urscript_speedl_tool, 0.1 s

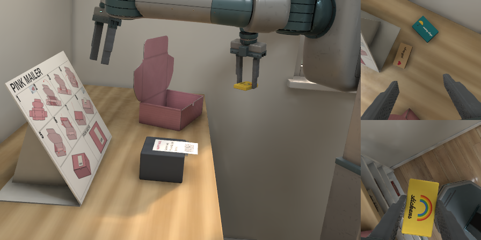R 286 343 1549, 12 98 15, 80 0 -61, 54. L -252 255 1361, -14 98 -14, -56 3 83, 84. Base. Camera 475, 2 31 95, 100 -8 0

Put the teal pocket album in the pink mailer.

speedl(in_tool([0.000, 0.000, 0.000, 0.00, 0.00, 0.00]), a=5) # right
rq_move(167) # right
speedl(in_tool([0.130, 0.079, 0.203, 0.27, 0.22, -1.00]), a=5) # left
rq_move(87) # left
set_base([0.000, 0.000, 0.00])
